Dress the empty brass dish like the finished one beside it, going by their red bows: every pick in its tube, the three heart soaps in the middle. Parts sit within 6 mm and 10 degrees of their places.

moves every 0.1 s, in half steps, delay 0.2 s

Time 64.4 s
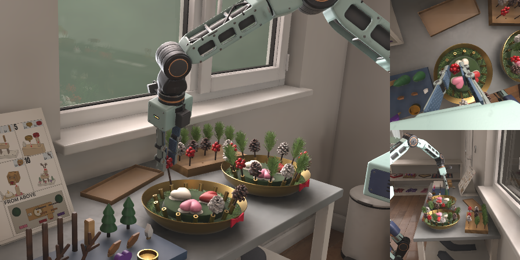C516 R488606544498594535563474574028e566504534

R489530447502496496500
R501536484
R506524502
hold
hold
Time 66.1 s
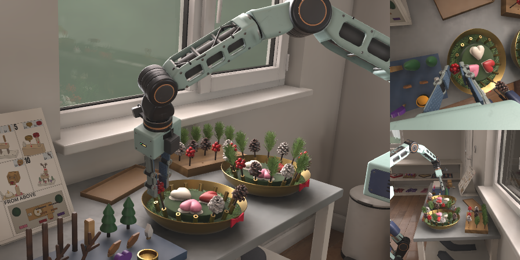C516 R486616530501593537559469574028e561513526

hold
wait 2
R502510502
R506518504
R506522506
R504518504500500500511
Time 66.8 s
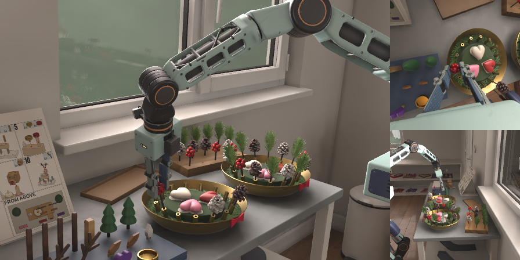C516 R486617530501593537559469575028e561513526

R502510502
hold
hold
R500500500
hold
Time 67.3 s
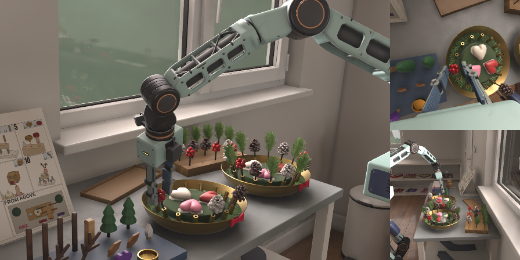C516 R487621531501593537559469574040e560514527

hold
R498480494
R496460492500498502505
R498440508498494504500
R504434536496490502500
R510452573494486504500e533446560
R517484595494486504500
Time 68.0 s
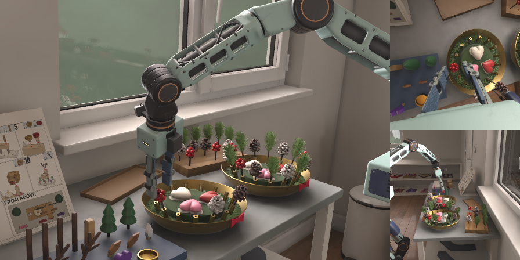C516 R487613531499593537558470576044e563509527

R518502605494486504500
R518504603492486504500
R520506605494486504500
R520506607494488504500
R520506607494488504500
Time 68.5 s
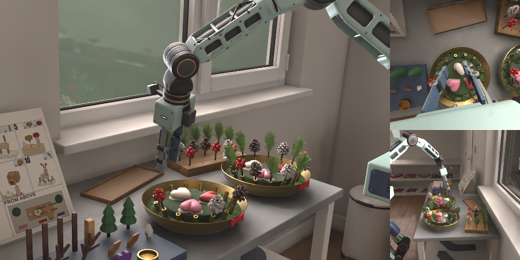C516 R491608558490595530547478585045e574496548

R520506607494486504500
R520506605494486504500
R520506607494486504500
R520506607494486504500
R520506605494486504500e536518578
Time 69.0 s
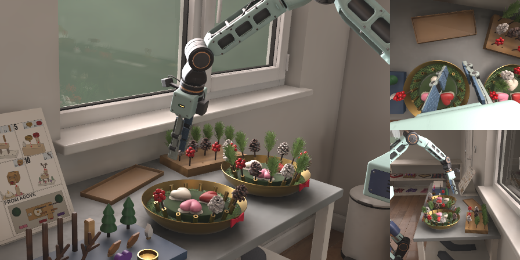C516 R496609585484596523537484591045e581495563

R520508605496488504500e536526578
R520506607496488504500e536530572
R520506605494486504500
R520506605494486506500
R520508607494486506500
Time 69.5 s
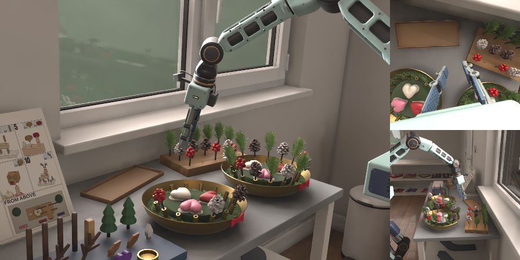C516 R502611614479597515526490596045e590501583

R520508605496486504500
R520512607496486504500
R516518597496488504500
R512526571496490504500
R504530540498494502500
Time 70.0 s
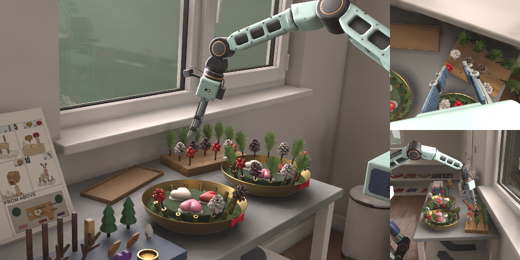C516 R507613643474596506512497599045e598516600

R499520514500498502500
hold
hold
R500500500
hold
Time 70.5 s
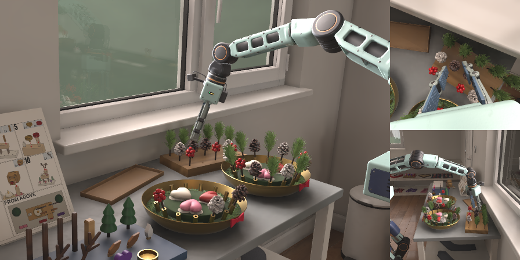C516 R509619653472596502507500600045e598527605

hold
R498512498
R498524498500498498500
R496540498
R494546500
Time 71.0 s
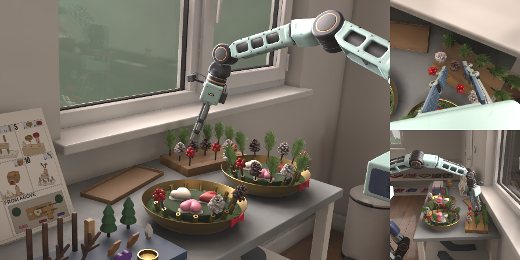C516 R509620653472596502507500600045e598527605

R494542500
R494530500
R496514500
R500504500
hold
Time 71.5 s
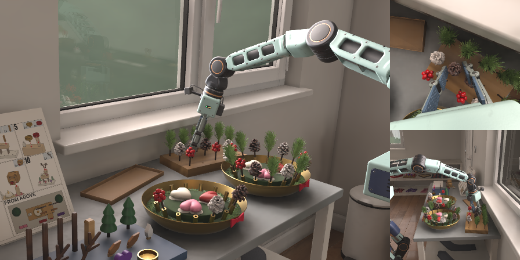C516 R507630653473596502506500600045e595534605

hold
hold
R500500500500500500487
hold
hold
hold
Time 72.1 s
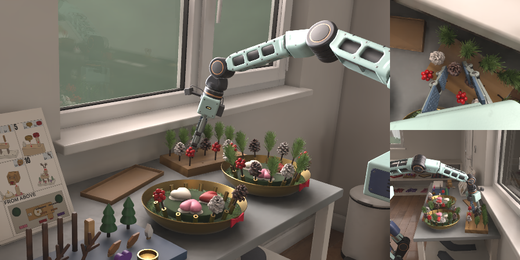C516 R507630653473596502507500600044e595534605

hold
R500500500500500500495
hold
hold
R500480500
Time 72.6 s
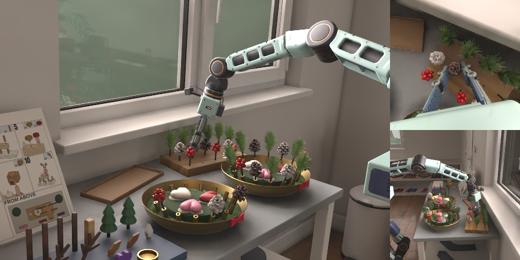C516 R507630653473596502507500600035e595534605

R500458500
R500428498
R499412488502498498500
R496408464504498496500e513430481
R492426433504496496500
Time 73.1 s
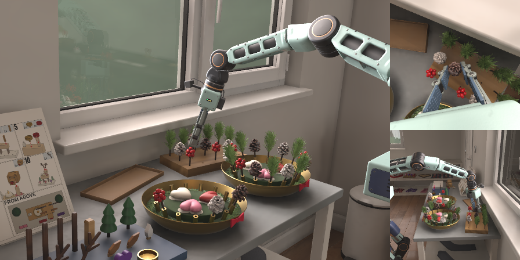C516 R507622652472596502507500600035e597529604

R491448413504496496500
R490468401504496496500
R488484393506496496500
R490492393506496496500
R490494391504496496500
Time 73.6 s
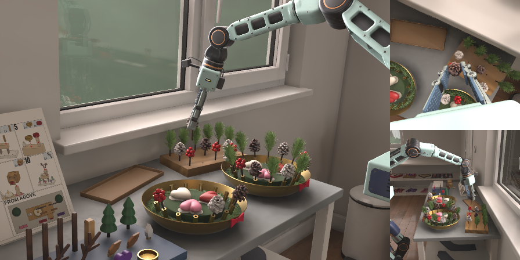C516 R505604634475597506504494600035e599508596

R490494393504496496500
R490494395504494496500
R490492393504494496500e485470451
R490492393504496496500e483474451
R490494393504496496500e479476447
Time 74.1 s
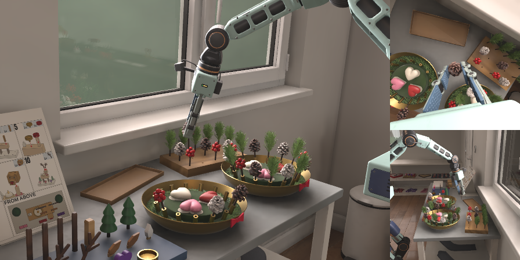C516 R503602602478597512499488599035e594493579

R490496393504496496500e479480445
R490494391504496496500e477484445
R490494393506496496500e477488445
R490494393506496496500e477492447
R490496393504496496500
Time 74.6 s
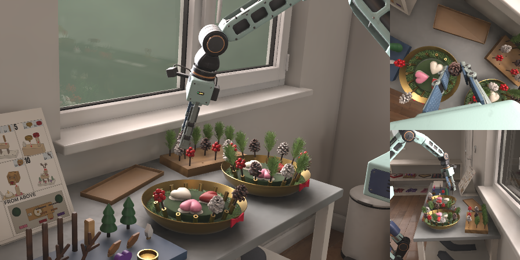C516 R500601576480597515495483599035e590488567

R490494393504496496500
R490494393504496496500
R490496393504496498500
R492504393506496498500
R494514399506496496500
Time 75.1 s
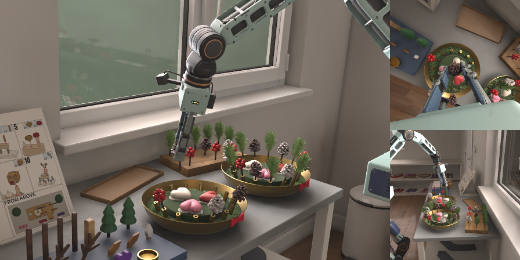C516 R497599546483596520491478597035e583487552

R497544418506496496500
R501568444504496498500
R505568476
R506550498502498500500e482522501
R504524508e490512507
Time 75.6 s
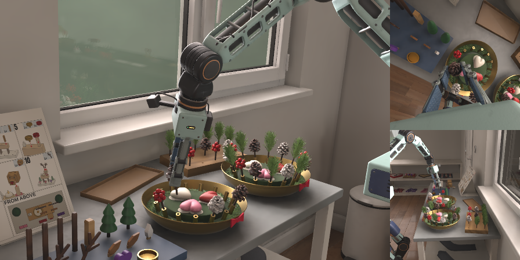C516 R496609522484596525487473595035e573495537

R502508504e498504504
hold
hold
hold
hold
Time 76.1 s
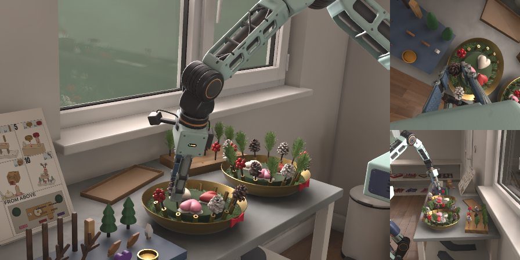C516 R497614523484595526487472595035e571497538

hold
R500510500
R502520502500500502500
R502520502
R502512504
R502510504
R502508504
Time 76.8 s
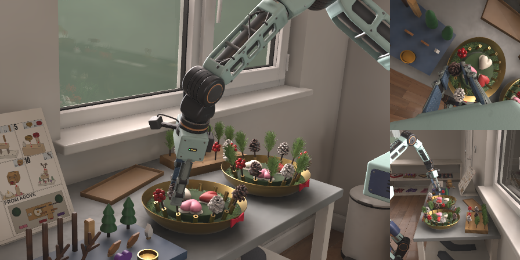C516 R497617523483595526487472595035e571497537

R502506502
hold
hold
hold
R502508502
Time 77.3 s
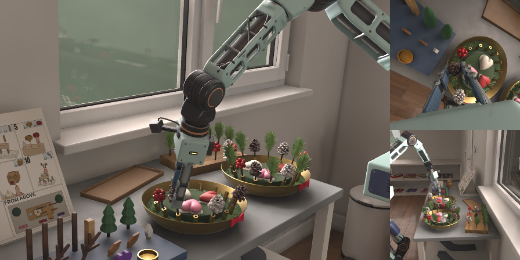C516 R497619524483595526487472595035e570498538

R502518504
R502522506
R502518506500500500512
R502510504
hold
R500500500
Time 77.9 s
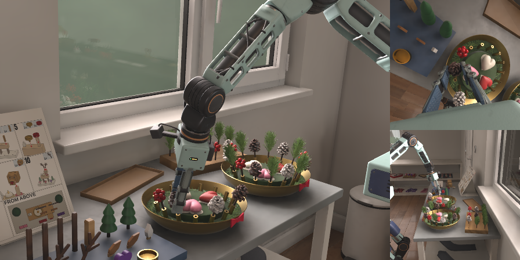C516 R498623525483595526487472595037e569500538

hold
hold
R500480494
R503456490500500500503
R508430502498502502500
R515420523496504502500
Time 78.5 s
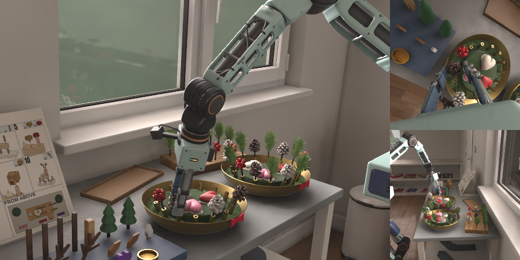C516 R498622525483595526487472595047e569499537

R521438557494504502500
R527466590494506502500
R528488604496506502500
R528496606496506502500
R528498606494506504500
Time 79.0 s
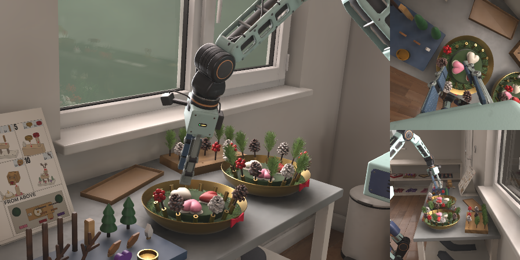C516 R503606539482596523491476597050e583486547

R530498610494506504500
R530496608496506502500e537492554
R528498604496506502500e535496554
R528498610496506502500e537498552
R528498608496506504500e535502550
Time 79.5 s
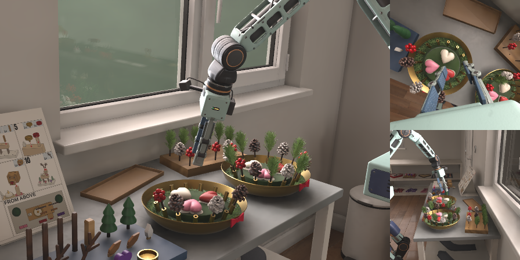C516 R511605567481596519497480598050e594483562

R528496606496506504500e537504552
R530496608496508502500
R530498608496506502500
R530498608496506504500
R528498606496506504500
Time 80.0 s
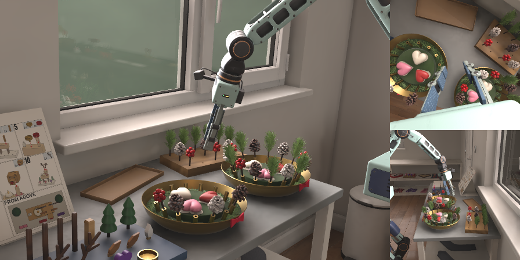C516 R519604597479597515503485599050e604484576

R528498606496506504500
R530498608496506502500
R530496608496506504500
R530498606496506504500
R530498606496506504500e529542552
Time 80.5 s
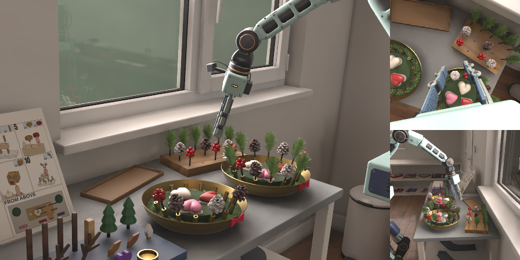C516 R527604623478597512508490599050e612490587

R530498610496508502500e527548550
R530498606496508502500
R528498606496506504500
R528502606496506504500
R526518604496506504500
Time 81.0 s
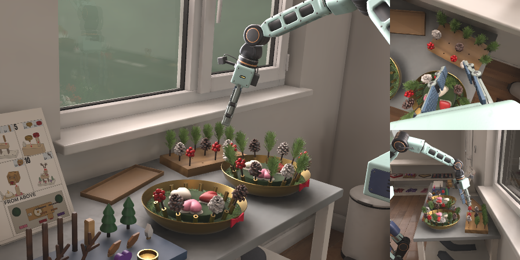C516 R535603652476597508515495599050e619502601

R521534593498506504500
R510544563498504502500
R500542528500504500500
R497526510
R498506502
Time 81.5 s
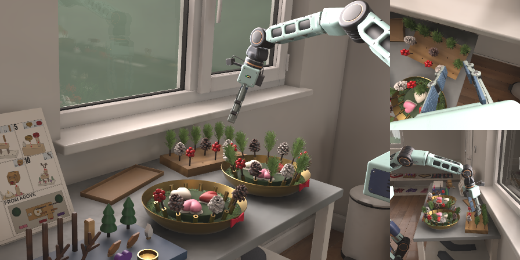C516 R541609677473596504519501598050e618521611

hold
hold
hold
R498512500500500502500
R496524502
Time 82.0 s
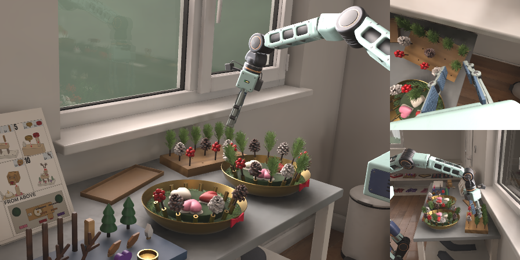C516 R540612678473596505520500598050e617524612

R496538502
R494544502
R494540502
R496528500
R500514500
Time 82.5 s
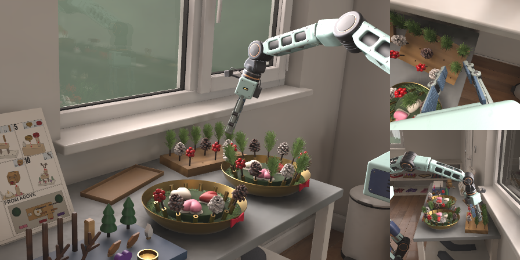C516 R539620679472596505520501598050e616528613

hold
hold
R500500500500500500485
hold
hold
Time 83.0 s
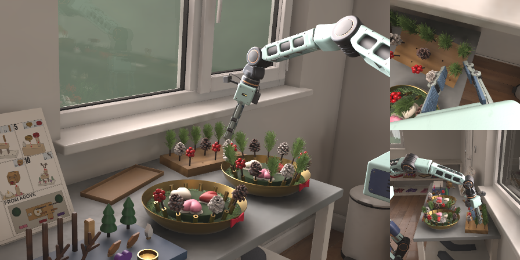C516 R539624679472596505520500598050e615530613

hold
hold
hold
R500480500500500500496
R500456500
R500426500502500500500
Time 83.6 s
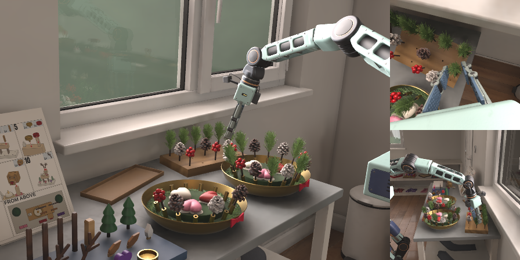C516 R539624679472596505520500598039e615530613

R498406496502498500500
R497394486504498498500e513440481
R496396472504498498500
R491406453504496500500
R488414435504496500500
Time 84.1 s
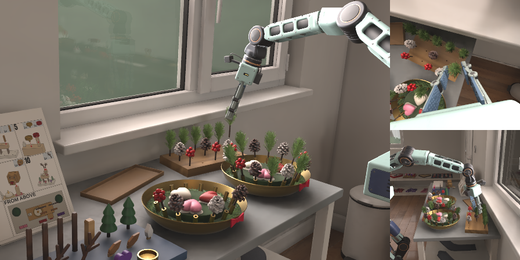C516 R539603677473596507519498598039e617518610

R485434419504496498500
R481452407504496498500
R480470397504496500500
R480482393504496500500
R480496395504496498500
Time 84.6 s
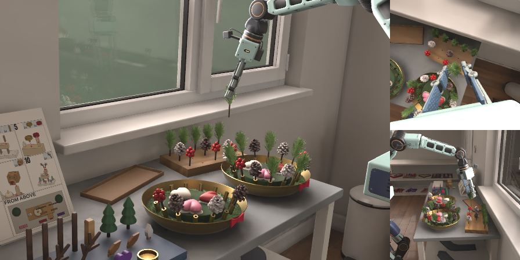C516 R535582656473595512516492598039e623492594

R480506395504496498500
R480512395504498500500e495464452
R480514393504498500500
R480518391504496498500
R480518391504496498500
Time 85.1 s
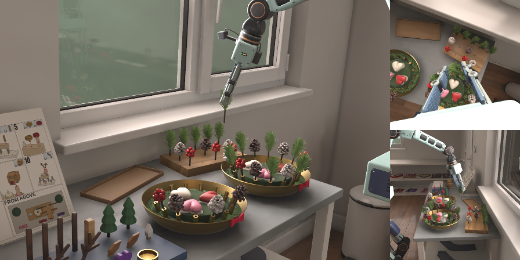C516 R530582630472595516514487598039e622482582

R482518395504496498500
R482518395504496498500
R480518393504496500500
R480518391504496500500
R482518391504496498500
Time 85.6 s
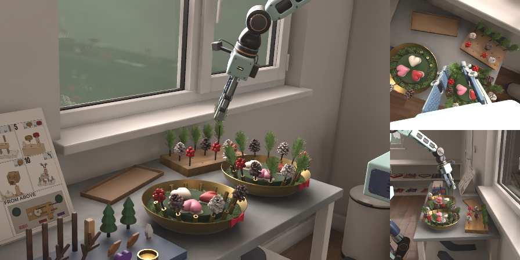C516 R525587600473594520511482598039e616475567

R482520393504498498500e468496462
R482520395506498498500e468500464
R480520393504496500500
R480518393504496500500
R482518395504496498500
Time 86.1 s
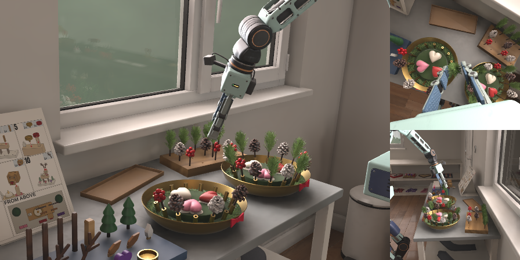C516 R520592571473593524508477597039e608473555

R482520393504496498500
R482520393504498500500
R482518393504498500500
R482520395504496500500
R482528399504496500500e446532461
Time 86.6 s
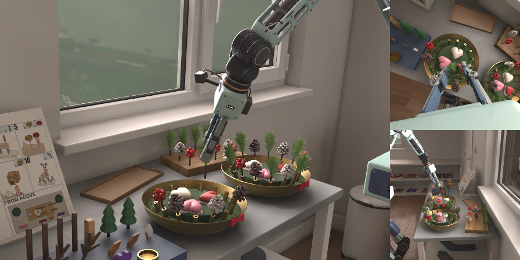C516 R514597542472592528505472596039e597475544

R481536409504496500500e446538463
R489542447e458532472
R497540486502498500500e473522486
R500524502
R500508504500500500500
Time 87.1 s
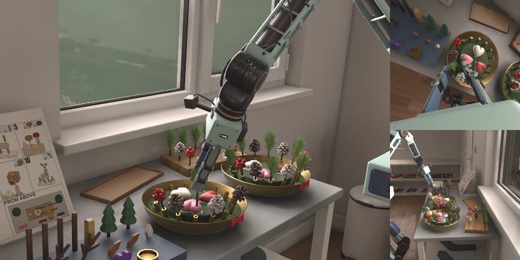C516 R510607518472591532502468595039e582485533

hold
hold
R500500500
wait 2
R502508502500500502500
R502516504
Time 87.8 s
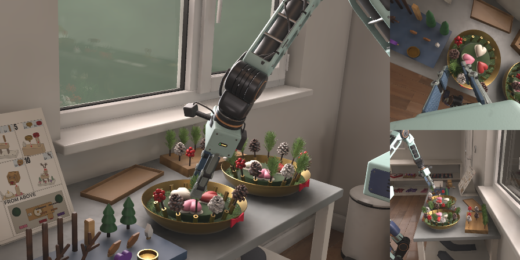C516 R510609518472590532502467594039e581485533

R502516504498498502500
R500510504
R500508504
R500508504
R500506502
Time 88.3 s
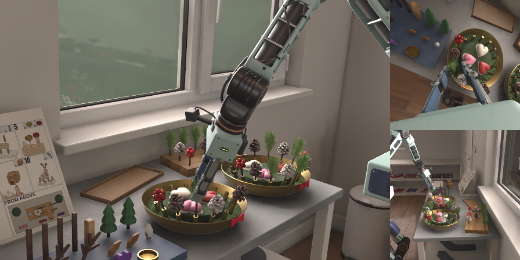C516 R510612519470590531501468595039e581486533

hold
hold
hold
R500510502
R500518506
R500522508
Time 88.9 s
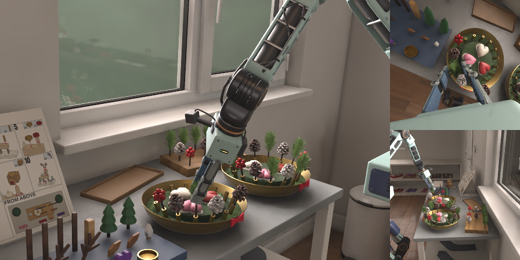C516 R510613520470590531501468595039e580486533

R500518506500500500511
R500510504
hold
hold
hold
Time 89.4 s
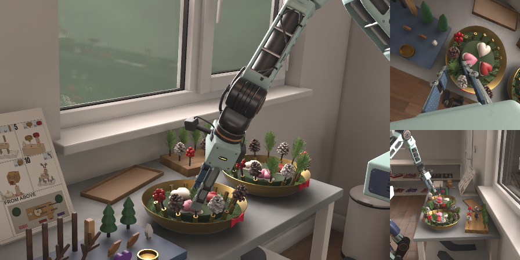C516 R510617521470590531502468595050e578488533

hold
R504482494
R507460488500500500495
R512434495498502500500
R516424509496502500500
R513444549496504500500
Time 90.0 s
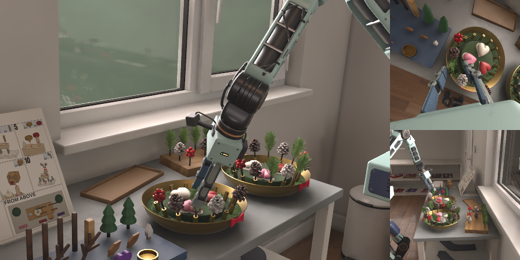C516 R511611520470590531502468595048e583484533

R509474587494504500500
R506498607492504500500
R506508607494504500500
R504510606494504500500
R504510604494504502500e517502555
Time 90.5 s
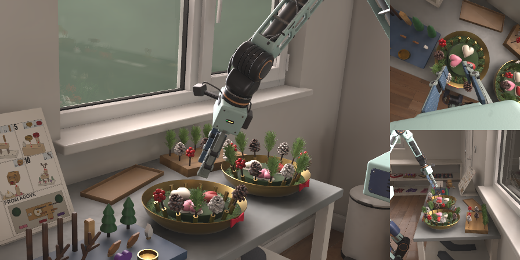C516 R514602535471592527505473596045e593477541

R506510607494504502500
R506510605494504500500
R504510604494504500500
R504510604494504500500
R504510606496504502500
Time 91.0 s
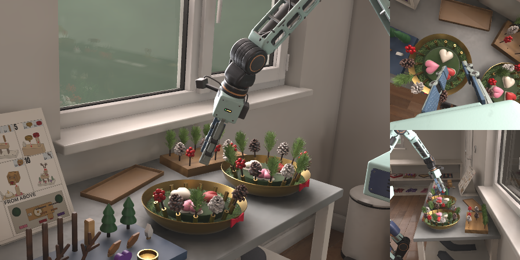C516 R515605567472593522508480598045e598479560

R506510607496504502500
R506510605494504502500
R504510606494504500500
R504510608494504500500
R504510606494504502500
